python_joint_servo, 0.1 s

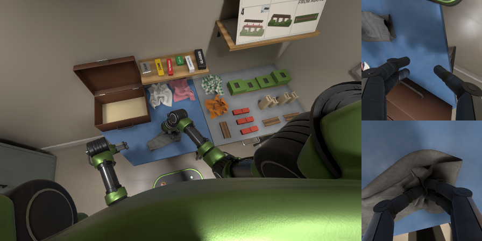R joints -23 -3 88 30 -71 112, 416 -39 25, -1 -12 -99, -9 -99 12, 0, tips 0 -6 140, 12 11 143, -12 11 143. L joints 15 -20 113 -15 -84 -88, 370 270 86, 26 -36 -89, -17 89 -41, 42, tips 0 30 145, 12 -29 147, -12 -29 146. Torso joints 756. Base. Camera 90 -14 939, 40 -10 -91, -24 -97 0
right.servo_j([-0.398, -0.044, 1.533, 0.531, -1.244, 1.949])
right.gripper.move(0.000)
right.move_thumb(0.000, -0.006, 0.140)
right.move_index(0.012, 0.011, 0.143)
right.move_middle(-0.012, 0.011, 0.143)
left.servo_j([0.267, -0.347, 1.979, -0.268, -1.464, -1.539])
left.gripper.move(0.042)
left.move_thumb(0.000, 0.030, 0.145)
left.move_index(0.012, -0.029, 0.147)
left.move_middle(-0.012, -0.029, 0.146)
torso.move(0.756)
base.move(0.000, 0.000, 0.000)

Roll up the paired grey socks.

right.servo_j([-0.393, -0.047, 1.532, 0.533, -1.243, 1.941])
right.move_thumb(0.000, -0.002, 0.139)
right.move_index(0.012, 0.006, 0.142)
right.move_middle(-0.012, 0.006, 0.142)
left.gripper.move(0.041)
left.move_middle(-0.012, -0.028, 0.147)
